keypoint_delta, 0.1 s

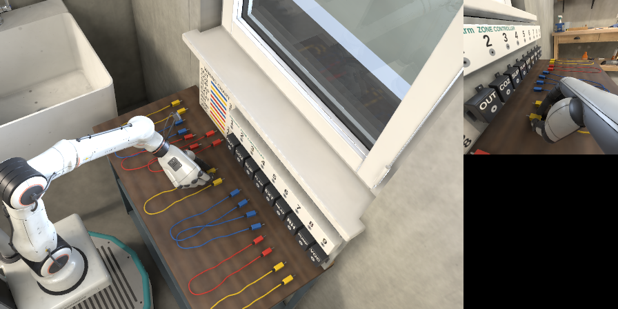R -4 1232 741, 54 78 31, 50 0 -87, 0, tips 26 50 174, 24 81 175, 9 62 97, -14 57 87, -30 57 78. Base. Camera 1248, 5 83 55, 100 -7 0

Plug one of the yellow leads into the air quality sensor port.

R501506501497502499497502499t498515496i502487496m500500496r500501496l500501497 B500500500
